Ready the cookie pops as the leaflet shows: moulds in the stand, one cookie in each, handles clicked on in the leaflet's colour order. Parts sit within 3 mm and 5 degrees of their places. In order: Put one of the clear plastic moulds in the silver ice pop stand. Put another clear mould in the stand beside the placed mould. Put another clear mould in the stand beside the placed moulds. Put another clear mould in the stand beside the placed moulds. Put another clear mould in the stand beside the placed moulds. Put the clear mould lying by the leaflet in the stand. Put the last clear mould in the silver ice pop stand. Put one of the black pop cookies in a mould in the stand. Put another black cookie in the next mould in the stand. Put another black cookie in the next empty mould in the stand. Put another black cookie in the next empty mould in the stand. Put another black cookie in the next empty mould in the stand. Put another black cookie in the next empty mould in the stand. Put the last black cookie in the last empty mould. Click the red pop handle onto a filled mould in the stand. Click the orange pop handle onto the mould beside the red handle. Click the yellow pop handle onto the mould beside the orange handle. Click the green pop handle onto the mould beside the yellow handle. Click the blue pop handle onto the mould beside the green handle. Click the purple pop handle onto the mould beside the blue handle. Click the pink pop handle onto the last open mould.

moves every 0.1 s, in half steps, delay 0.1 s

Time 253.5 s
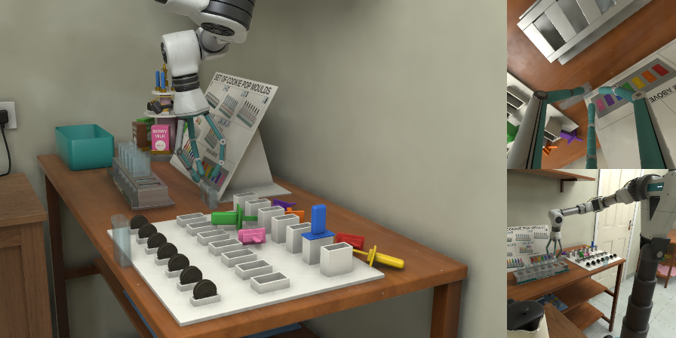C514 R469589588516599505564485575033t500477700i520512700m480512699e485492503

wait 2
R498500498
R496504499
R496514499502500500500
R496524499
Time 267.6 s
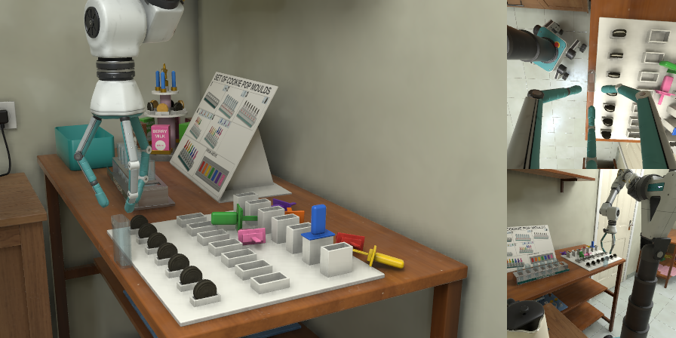C514 R444575489500600501600500501046t500470699i525515699m475515700e486432452

R498520500498500500500
R498532500
R498540500
R498542500t500502500i498498500m502498500
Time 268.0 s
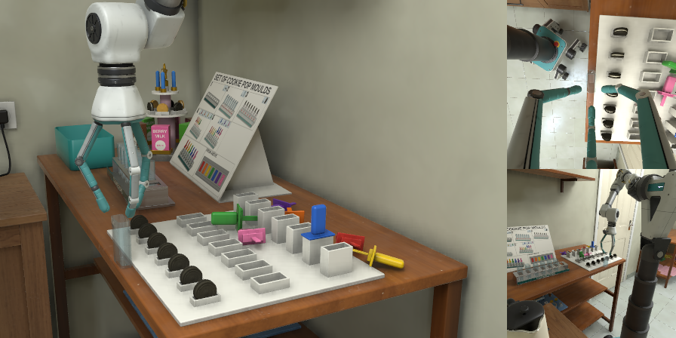C514 R444578489500600500600500501046t500470699i525515699m475515700e487435454

R498534498t500508500i493495500m507495500
R496524499t500512500i490494500m510494500
Rt500512500i490494500m511494500
R496504501t500501499i498499499m503499499
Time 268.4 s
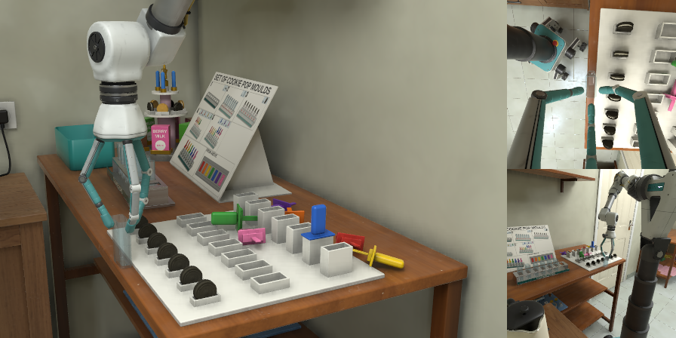C514 R444584488499600500600501501031t500478699i519511700m481511700e490442457

Rt500504498i493496497m506497497
Rt500508497i489492495m509495496
Rt500511497i488492496m511493496
Ri490490496
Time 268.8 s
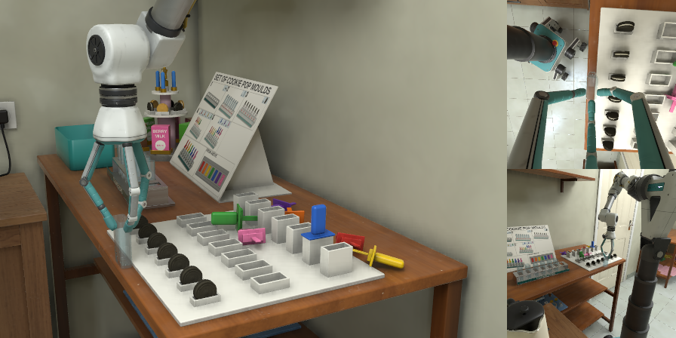C514 R444585489499600500600501501018t500482698i514510698m490506697e490443457

Rm505497498
Rt500506499i494492498m501499500
hold
Ri495491498
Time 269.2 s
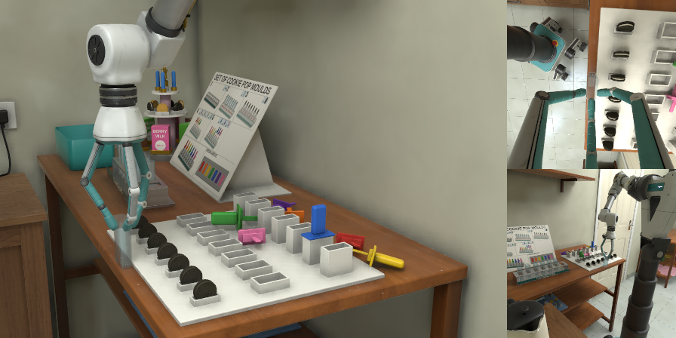C514 R444585489499600500600501501017t500483699i514510699m492505697e490443457

hold
R498498498
R498490498
R498478498
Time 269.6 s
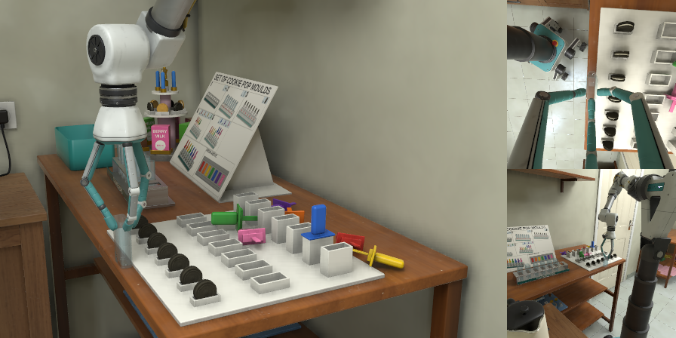C514 R444585489500600500600500501017t500482699i514509699m492505697e490442457

R498460502500502498500
R503444508500506498500e479446471
R520432521500518500500i495490497
R541428538500534500500
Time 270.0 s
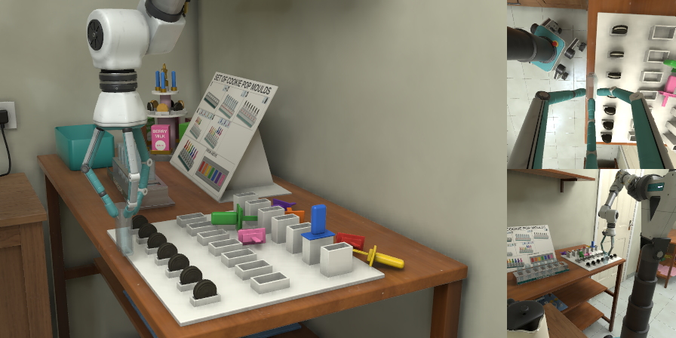C514 R445578489500600499600500499017t500482699i515509699m492505697e488437454

R565430562500552500500
R579436582502566500500
R576446601502574500500t500508498i492491497m502499499
R560458616502580500500
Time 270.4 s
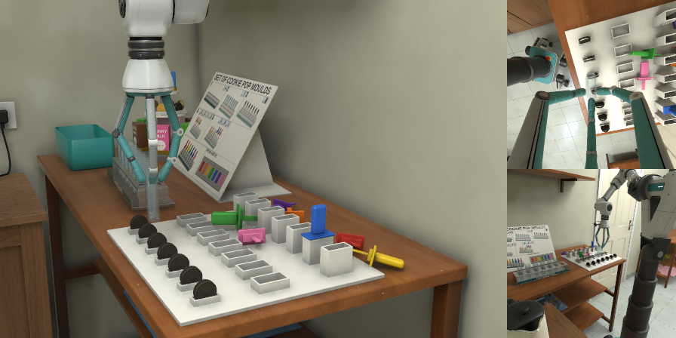C514 R457566500500600499595499467017t500482699i516508699m492505697e483426449

R534474632502584500500t500509497i492490496m502498499
R512486644502586500500i490489496m503497499
R492496647502588500500t500510497i489488495m504497498
R476504644502588500500
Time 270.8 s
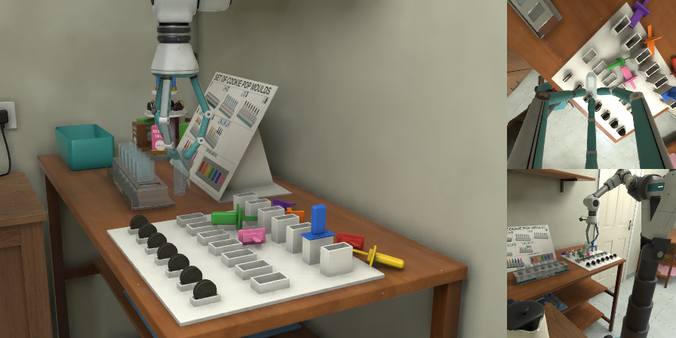C514 R463562524500600500566500425016t500483699i516508699m493504697e487435455

R449512632502588498500
R425520618502586498500
R409526600502580498500
R408528582502570498500
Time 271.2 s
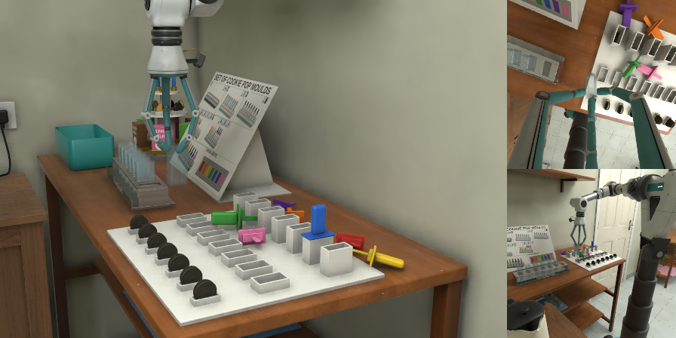C514 R454564547500600500519500402016t500483699i516508699m493504696e494460470

R429522559502552498500
R451516535502534498500m502498499
R476508516t500508498i491489496m500499500
Rt500506498i492491497m498500501
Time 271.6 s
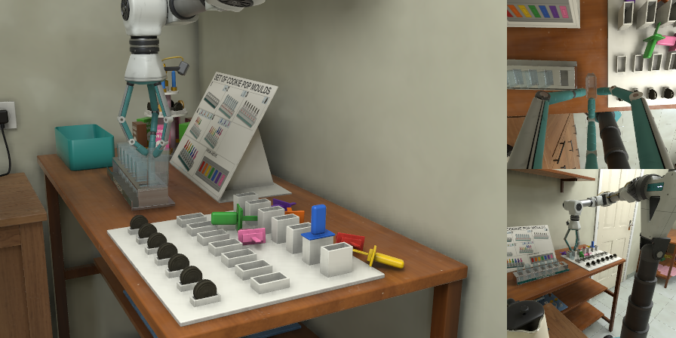C514 R443569557501600500489500401016t500483699i516508699m493504696e492481484

Rt500507498
Ri492492497
Rt500508498i491492496m503499499
hold
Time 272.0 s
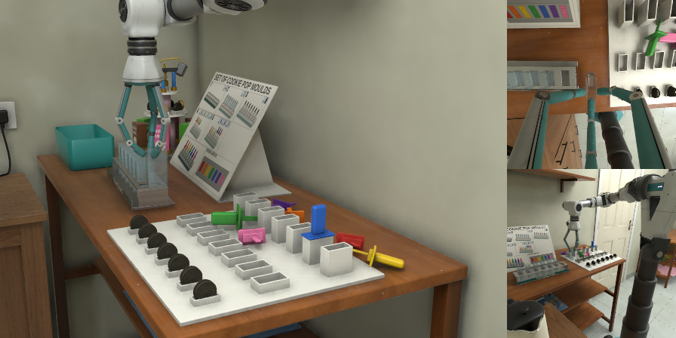C514 R442569558501600500488501401017t500482699i515508699m491504697e491483485

Ri491491496m501500499
R497498496i491490496
R497496494
Rm502499500
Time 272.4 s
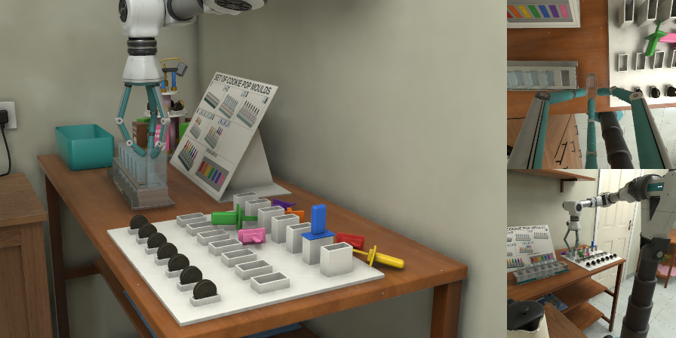C514 R442569558501600500488501401017t500483699i515509699m492505697e491483485

Rt500509498
Rt500509497m502498499
Ri490489496m503498499
R498498498
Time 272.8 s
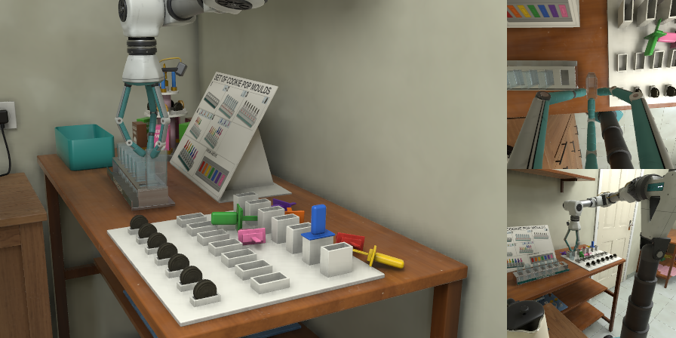C514 R442569557501600500488501401016t500483699i515509699m492504697e492482485

R494498513499502504500i490489495e499502506
R489498540495502509500e493518530
R481498570492502515500e482544552
R475498591491502518500e473558569
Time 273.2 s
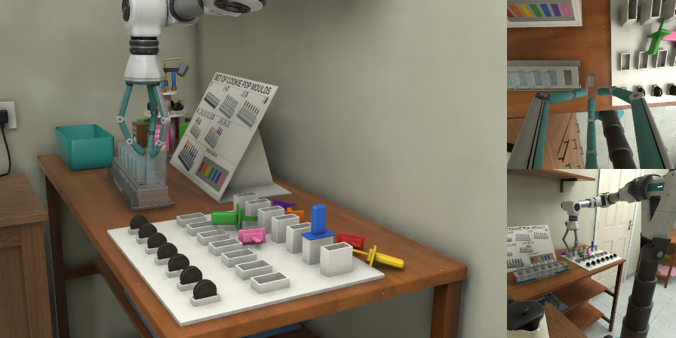C514 R441569561497600499487499401016t500483699i515509699m492504697e491483487

R476500587494502515500
R479502568497500509500
R487508541
R493516517
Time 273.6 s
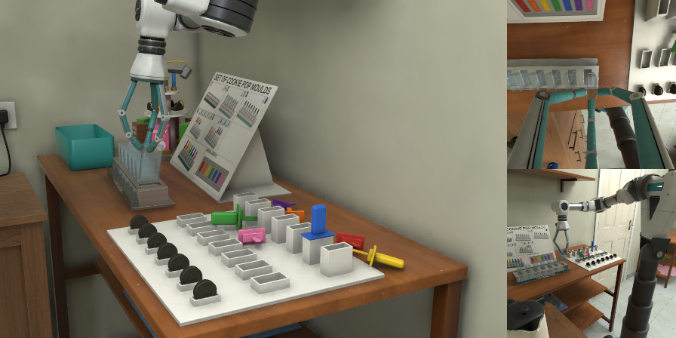C514 R437570575489599495487493401016t500483699i515509699m492504697e486493499

R499516506502500498500
R502512502
R498506498505500491500
R487508494508500485500
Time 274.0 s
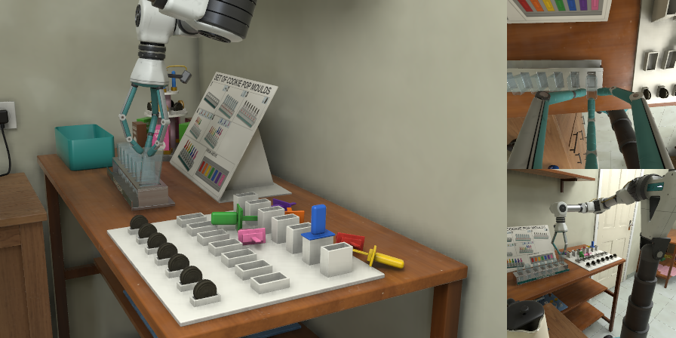C514 R437572577490599495487494401016t500483699i515509699m492504697e484495501

R478508490509500478500
R476508488509500478500
R480506491508500485500
R487502496505500491500
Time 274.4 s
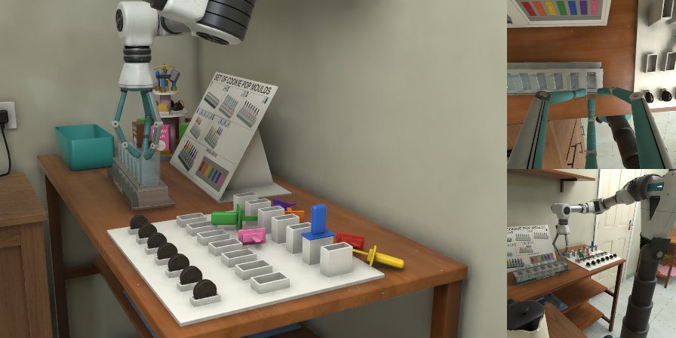C514 R435574576501600500487500401016t500483699i515509699m492504697e484496502

hold
R498498498
hold
hold
R499506496
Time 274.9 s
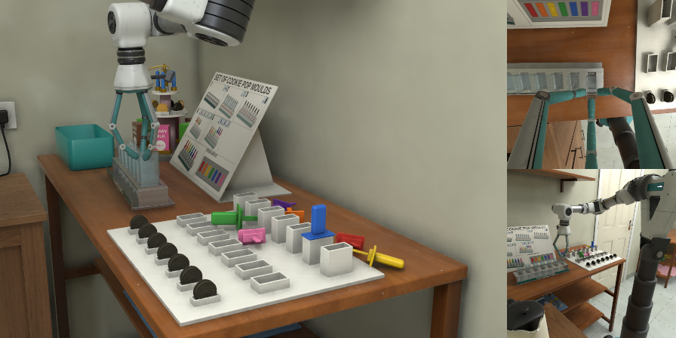C514 R434575576504600501487502401016t500483699i515509699m492504697e483497503

R497518496
R497528496
R498532498
R498526498
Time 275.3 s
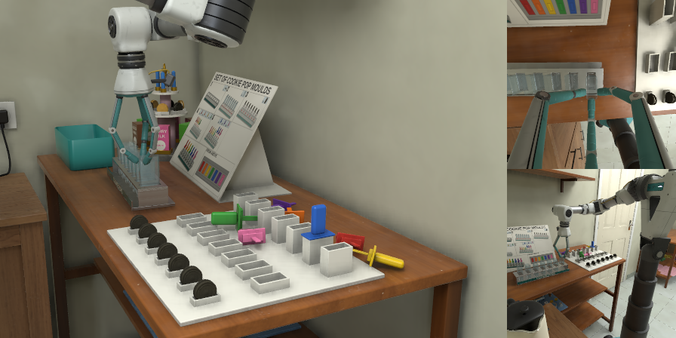C514 R435578576504600501487502401016t500483699i515509699m492504697e483498503

R497520496500500500500t500506498i492491497m502498499
R497510496t500502499i497497499m501499499
Rt500499500i501500500m500501500
Rt500499500i501501500m499501500
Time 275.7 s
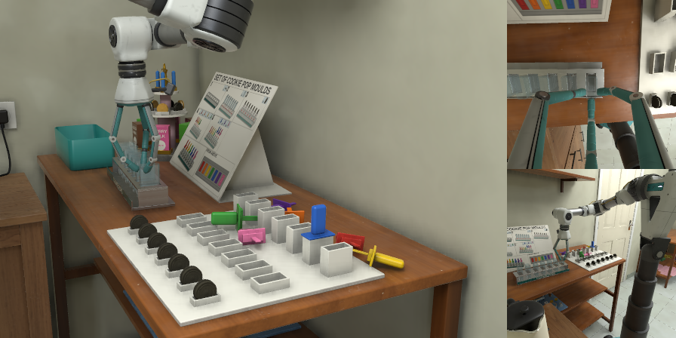C514 R435582576504600501487502401017t500482699i515509699m492504697e483499502

R498498498t500499500i502501500m498501500
Rt500498500i502501500m497502500
Rt500498500
Rm496502501
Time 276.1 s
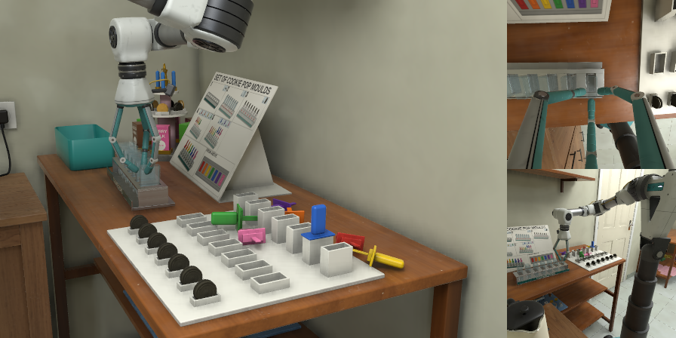C514 R435582576504600501487502401021t500480699i518510699m490505697e483499502

Rm494504502
Rm493504502
Rt500499501
hold
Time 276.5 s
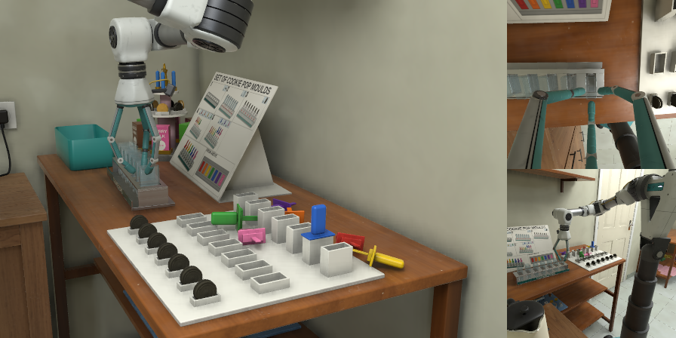C514 R435582576504600501487502401028t500479699i518511699m484509698e483499502

Ri501500500m498501501
hold
R498496498
R498488498
R497476496
R498454490
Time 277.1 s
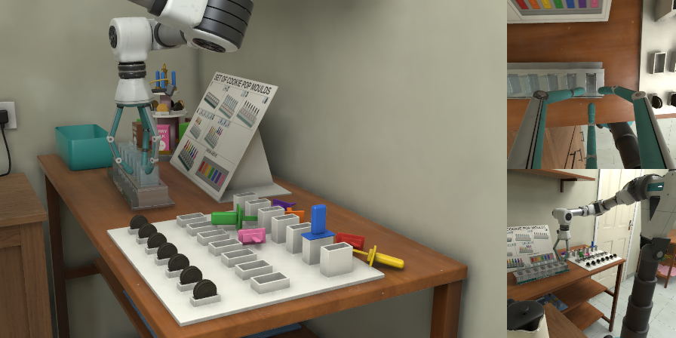C514 R435582576504600501487502401032t500478700i519511699m481511700e483499502

R502438477t500501500i499500500m501500500
R513432447
R524438413498498500500
R535456381498496502500
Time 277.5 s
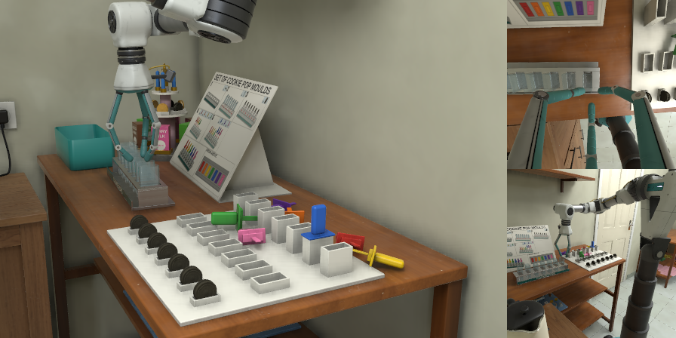C514 R436573572504600502487502401031t500479700i519511699m481511700e485494499

R541472359
R545486346498496502500
R544492340498496502500
R544496340498496502500
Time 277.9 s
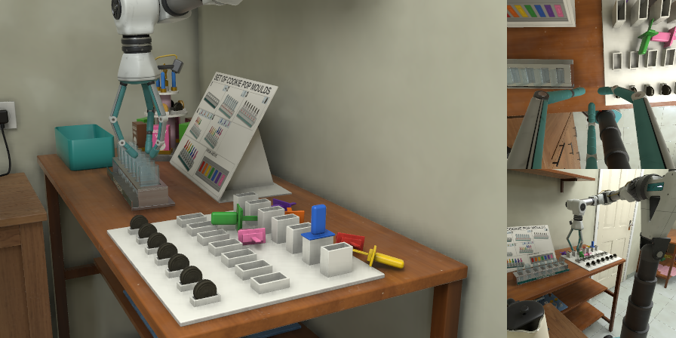C514 R443567549503600502489502401030t500479700i518511699m482511700e493475480

R544496340498496502500e476318395
R546498342498496502500
R544500342498496502500
R545514346498496502500
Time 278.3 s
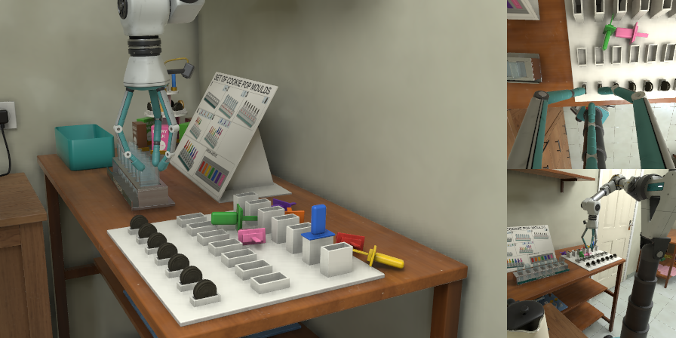C514 R452567522502600501492501400030t500479700i518511699m482511700e491443461

R542530353498496502500
R541550359498496502500
R539566368
R532572387
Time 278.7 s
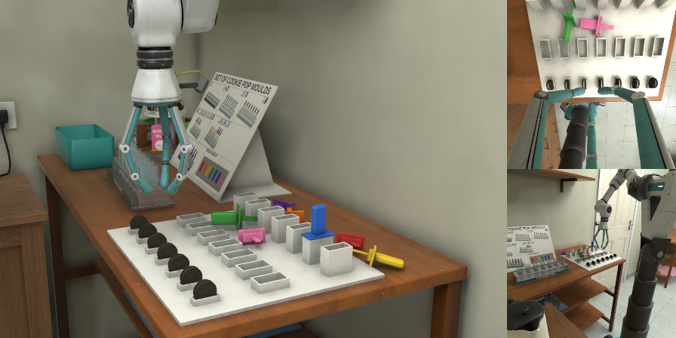C514 R460572495501600501494501400030t500479700i518511699m482511700e483425452

R524570411498498500500
R513554443
R505538471498498500500
R500518490
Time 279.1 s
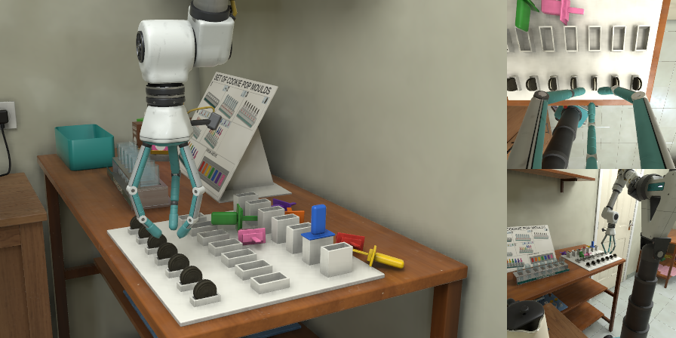C514 R466584478500600500495500400030t500479700i518511699m482511700e484428452

hold
hold
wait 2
R496500501
hold
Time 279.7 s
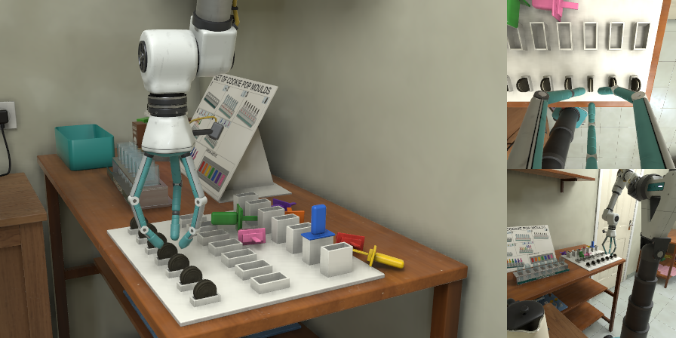C514 R466587477500600500496500400030t500479700i518511699m482511700e485430452

R496504503
R496510503
R496522503500498500500
R496532503
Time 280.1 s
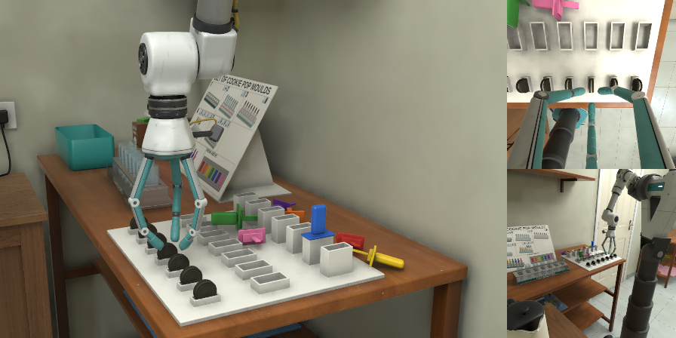C514 R466588477500600500496500400030t500479700i518511699m482511700e486431452

R496538501
R496536501t500506500i496497500m504497500
R496528501
R496518499t500506500i496497500m504497500
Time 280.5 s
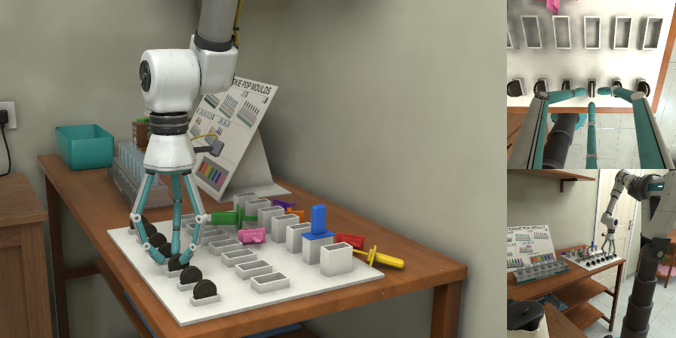C514 R466595478500600500497500400024t500482700i516509699m484510700e488438454

R496508499t500506500i496498500m505497500
Rt500506500i496498500
Rt500506500i496498500m505497500
Rt500501500i499500500m501500500
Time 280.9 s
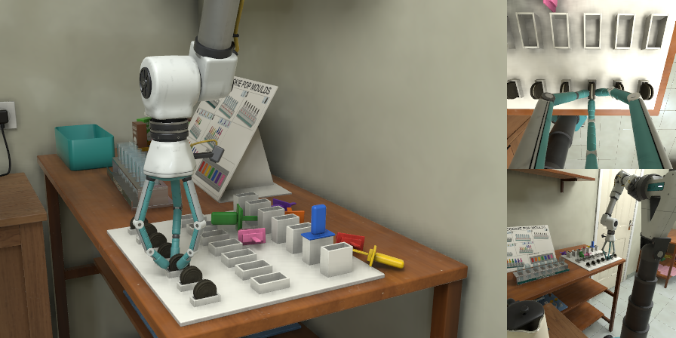C514 R466596478500600500497500400013t500489700i512507700m488507700e489440454

Rt500504498i495497498m506497498
Rt500508496i489493495m511493495
Rt500510496i487492494m513492494
hold
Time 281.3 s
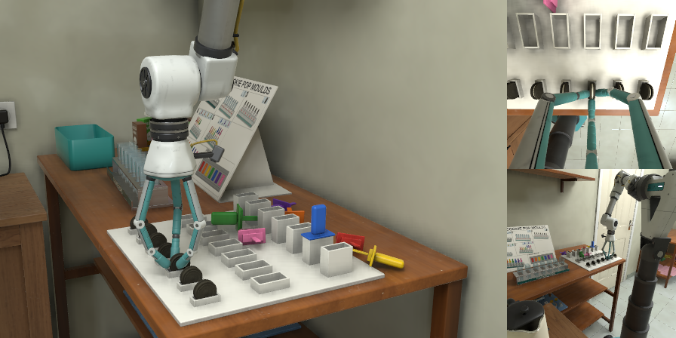C514 R466596478500600500496500400009t500491699i511507699m490506699e489440454

hold
Ri488492495
Rt500510496m512493495
R496500501i487492495
hold
Ri487491495
